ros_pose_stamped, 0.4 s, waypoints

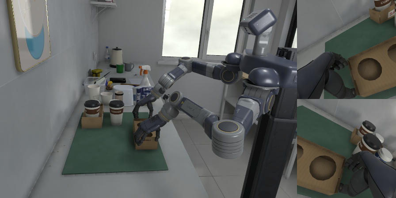R 550 -45 70, -2 17 -99, 99 10 0, 47, tips 15 15 124, 21 78 126, 4 78 125, -12 78 122, -27 80 109. L 504 178 70, 6 -16 -99, -95 -30 0, 69, tips 16 -5 124, 21 -89 126, 4 -88 125, -12 -89 122, -27 -90 109. Base. Camera 437 1084 584, 8 -94 -33, -99 -10 6
right_pose: {position: {x: 0.5501, y: -0.0452, z: 0.0699}, orientation: {x: -0.667, y: -0.740, z: -0.058, w: 0.063}}
right_gripper: {position: 0.0474}
right_thumb: {thumb_x: 0.0151, thumb_y: 0.0154, thumb_z: 0.1243}
right_index: {index_x: 0.0208, index_y: 0.0778, index_z: 0.1256}
right_middle: {middle_x: 0.0040, middle_y: 0.0778, middle_z: 0.1252}
right_ring: {ring_x: -0.0124, ring_y: 0.0783, ring_z: 0.1219}
right_little: {little_x: -0.0273, little_y: 0.0801, little_z: 0.1093}
left_pose: {position: {x: 0.5036, y: 0.1781, z: 0.0702}, orientation: {x: 0.804, y: -0.589, z: 0.070, w: 0.049}}
left_gripper: {position: 0.0686}
left_thumb: {thumb_x: 0.0157, thumb_y: -0.0048, thumb_z: 0.1244}
left_index: {index_x: 0.0210, index_y: -0.0885, index_z: 0.1255}
left_middle: {middle_x: 0.0040, middle_y: -0.0883, middle_z: 0.1253}
left_ring: {ring_x: -0.0122, ring_y: -0.0892, ring_z: 0.1216}
left_little: {little_x: -0.0272, little_y: -0.0905, little_z: 0.1088}
base: {forward: 0.0000, left: 0.0000, turn_left: 0.000}

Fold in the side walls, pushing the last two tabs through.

right_pose: {position: {x: 0.5490, y: -0.0419, z: 0.0690}, orientation: {x: -0.668, y: -0.740, z: -0.058, w: 0.063}}
right_gripper: {position: 0.0491}
right_thumb: {thumb_x: 0.0165, thumb_y: 0.0136, thumb_z: 0.1247}
right_index: {index_x: 0.0208, index_y: 0.0798, index_z: 0.1256}
right_middle: {middle_x: 0.0040, middle_y: 0.0798, middle_z: 0.1251}
right_ring: {ring_x: -0.0124, ring_y: 0.0802, ring_z: 0.1218}
right_little: {little_x: -0.0273, little_y: 0.0826, little_z: 0.1093}
left_pose: {position: {x: 0.5044, y: 0.1749, z: 0.0695}, orientation: {x: 0.804, y: -0.589, z: 0.071, w: 0.049}}
left_gripper: {position: 0.0685}
left_thumb: {thumb_x: 0.0164, thumb_y: -0.0055, thumb_z: 0.1243}
left_index: {index_x: 0.0209, index_y: -0.0879, index_z: 0.1251}
left_middle: {middle_x: 0.0040, middle_y: -0.0878, middle_z: 0.1253}
left_ring: {ring_x: -0.0122, ring_y: -0.0890, ring_z: 0.1216}
left_little: {little_x: -0.0279, little_y: -0.0911, little_z: 0.1086}
base: {forward: 0.0000, left: 0.0001, turn_left: 0.000}
